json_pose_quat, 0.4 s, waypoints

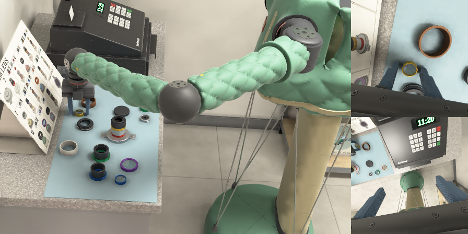R 637 -88 471, 0 0 -100, 0 -100 0, 110. L 814 277 17, 0 0 -100, -100 -10 0, 47. Camera 501 1866 1214, -2 -80 -60, -100 -4 8
{"right": {"position": [0.637, -0.088, 0.471], "rotation": [0.001, 1.000, 0.000, -0.001], "gripper": 0.110}, "left": {"position": [0.814, 0.277, 0.017], "rotation": [0.000, 0.741, -0.671, 0.002], "gripper": 0.047}}

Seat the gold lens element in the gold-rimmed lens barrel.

{"right": {"rotation": [0.000, 1.000, 0.000, 0.000]}, "left": {"position": [0.813, 0.276, 0.020], "rotation": [0.000, 0.741, -0.671, 0.001], "gripper": 0.028}}
